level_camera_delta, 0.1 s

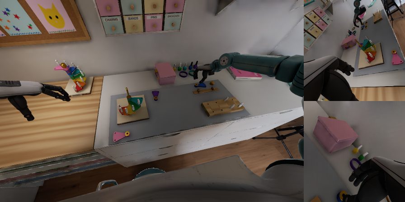R 317 462 548, 0 100 0, -39 0 92, 31, tips 15 24 124, 24 70 125, 6 70 125. L -372 309 213, 0 100 0, -68 0 -73, 96, tips 15 12 123, 21 -106 124, 4 -106 125. Base. Head -12 52. Camera 540, 0 79 62, 100 0 0

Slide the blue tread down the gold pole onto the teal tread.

R506519504500501500501t500500500i500500500m500500500 L500500500 B500500500 E500500
